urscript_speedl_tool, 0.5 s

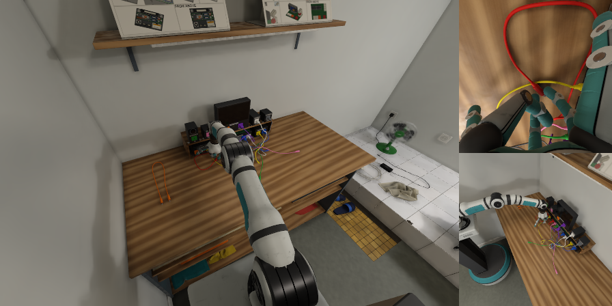R -92 811 818, -5 100 4, 49 -1 87, 34, tips 0 28 100, 111 -37 130, 14 19 146, -15 18 146, -112 -36 130. Base. Camera 835, 0 68 73, 100 0 0

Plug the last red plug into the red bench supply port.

speedl(in_tool([0.000, -0.007, 0.006, -0.18, -0.10, 0.03]), a=5)
rq_move(198)
set_thumb([0.000, 0.000, 0.000])
set_index([0.000, 0.000, 0.000])
set_middle([0.000, 0.000, 0.000])
set_ring([0.001, 0.002, 0.000])
set_little([0.000, 0.000, 0.000])
set_base([0.000, 0.000, 0.000])
